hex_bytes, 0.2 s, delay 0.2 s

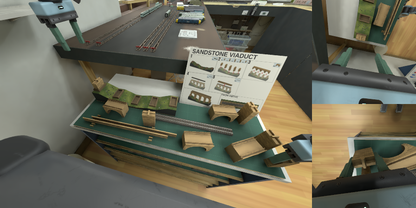R 449 404 93, 0 100 0, -100 0 1, 56. L -328 153 456, -1 100 0, -25 0 -97, 70. Base. Head 14 49. Camera 474, 0 75 66, 100 0 0

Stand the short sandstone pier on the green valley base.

78C87E5E87F27FA6D19578008008008008008005DE800800800800800
